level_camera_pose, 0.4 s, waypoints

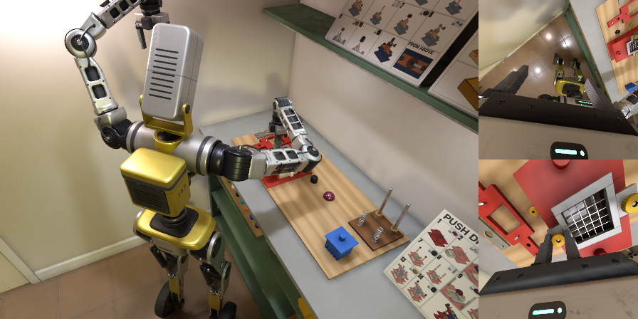R 181 858 1083, 1 100 0, 13 0 -99, 23. L -305 420 1105, 0 100 0, 93 0 -36, 110. Base. Camera 987, 0 66 75, 100 0 0
R545715521501600500513500401023 L424605526500600500593500464110 B500500500

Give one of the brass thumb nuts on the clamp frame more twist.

R544714521500600500427500431000 L423605526
